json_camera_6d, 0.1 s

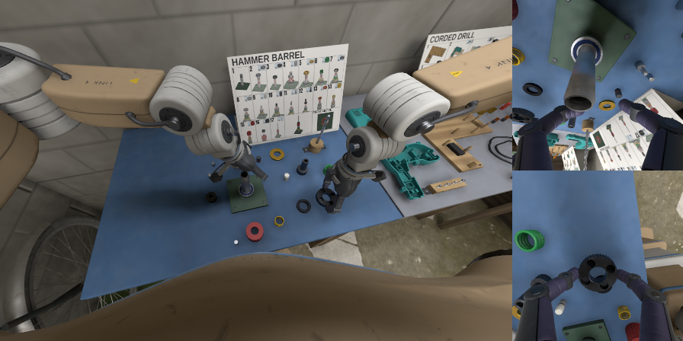R 209 76 503, 0 53 85, -9 84 -53, 52, tips 0 -34 146, 0 34 146. L -5 -11 519, 32 22 92, -68 -62 39, 47, tips 0 39 139, 0 -25 130. Base. Head -6 57. Camera 528, 0 -53 -85
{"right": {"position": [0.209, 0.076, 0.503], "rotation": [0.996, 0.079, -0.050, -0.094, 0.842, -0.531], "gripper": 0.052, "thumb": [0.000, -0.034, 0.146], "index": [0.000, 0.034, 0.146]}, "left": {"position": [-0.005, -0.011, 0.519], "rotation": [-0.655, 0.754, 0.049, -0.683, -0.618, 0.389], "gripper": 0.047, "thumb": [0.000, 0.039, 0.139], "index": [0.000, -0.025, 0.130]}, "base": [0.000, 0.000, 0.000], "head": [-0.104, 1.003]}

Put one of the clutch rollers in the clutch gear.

{"right": {"position": [0.171, 0.060, 0.489], "rotation": [0.992, 0.110, -0.069, -0.130, 0.838, -0.531], "gripper": 0.038, "thumb": [0.000, -0.018, 0.142], "index": [0.000, 0.010, 0.140]}, "left": {"position": [-0.002, -0.026, 0.532], "rotation": [-0.663, 0.748, 0.026, -0.683, -0.618, 0.389], "gripper": 0.034, "thumb": [0.000, 0.029, 0.130], "index": [0.000, -0.020, 0.131]}, "base": [0.000, 0.000, 0.000], "head": [-0.104, 1.003]}
